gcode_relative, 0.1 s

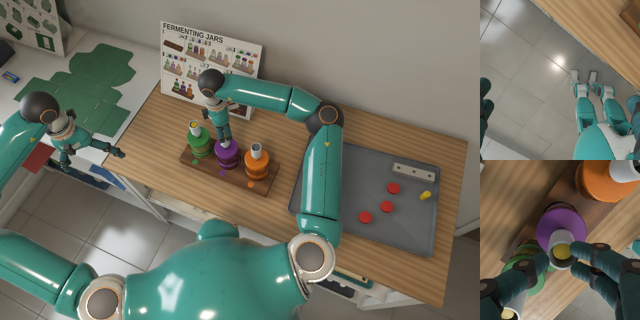R 477 -90 225, -1 -1 -100, -99 -10 1, 19, tips 0 -19 145, 12 17 146, -12 18 146. L 397 272 341, 0 0 -100, 0 -100 0, 126, tips 0 75 145, 12 -74 147, -12 -74 147. Base. Camera -80 -97 1088, 46 -3 -89, -19 -98 -7

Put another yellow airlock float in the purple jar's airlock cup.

T1 G91 G1 X0.0 Y0.0 Z0.0 A0.0 B0.0 C0.0 S23.5
T1 M100 (index) 0.0 0.8 1.1
